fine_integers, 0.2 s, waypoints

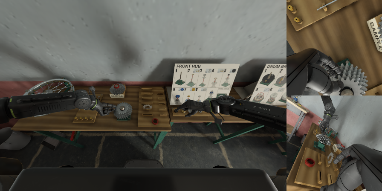R 392 -226 975, 0 42 -91, 34 85 40, 36, tips 13 6 104, 13 73 105, 5 37 63, -8 34 56, -18 33 50. L 442 191 949, 30 -82 -49, 9 -49 87, 14, tips 12 -25 105, 21 -51 106, 6 -53 105, -8 -35 49, -18 -34 45. Base. Head 0 52. Camera 128 0 1476, 62 0 -79, 0 -100 0
39222,-22626,97538,-5239,-29506,-6524,3636,1274,588,10449,1294,7298,10522,543,3668,6261,-820,3405,5565,-1809,3319,5023,44169,19129,94903,20767,2737,2619,1449,1241,-2451,10476,2129,-5070,10581,601,-5251,10537,-810,-3507,4867,-1843,-3400,4451,0,0,0,18,9059

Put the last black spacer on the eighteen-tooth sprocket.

39241,-22679,97564,-5268,-29461,-6584,3640,1276,572,10447,1311,7277,10541,544,3669,6271,-825,3454,5491,-1808,3354,4913,44290,21522,96588,21384,1612,2460,1833,1248,-2332,10469,2029,-5470,10581,596,-5510,10544,-813,-3437,5333,-1834,-3262,4794,5,48,6,135,9038
